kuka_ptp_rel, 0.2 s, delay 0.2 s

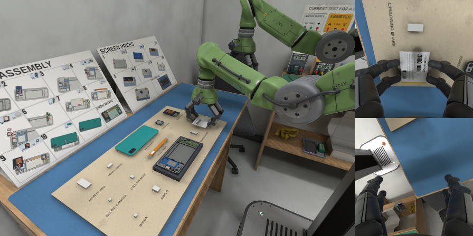R joints 1 -38 87 68 108 163 128, 418 -200 982, 0 2 -100, 93 -37 0, 126, tips 18 -74 147, 18 74 147, -18 74 147, -18 -74 147. L joints -23 -1 38 66 133 130 -24, 480 25 841, 0 0 -100, 100 0 0, 52, tips 18 34 134, 18 -34 134, -18 -34 133, -18 34 133. Torso joints 750. Base. Camera 265 616 1239, 42 -74 -53, -87 -49 0

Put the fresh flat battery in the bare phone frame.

L: PTP_REL {A1 0.06, A2 -0.06, A3 0.05, A4 0.04, A5 -0.03, A6 0.04, A7 -0.09}
L: GRIP(43.3)
L: SET_thumb({thumb_x 0.0, thumb_y -4.5, thumb_z -2.4})
L: SET_index({index_x 0.0, index_y 6.4, index_z -2.1})
L: SET_middle({middle_x 0.0, middle_y 6.5, middle_z -2.1})
L: SET_ring({ring_x 0.0, ring_y -6.0, ring_z -1.7})
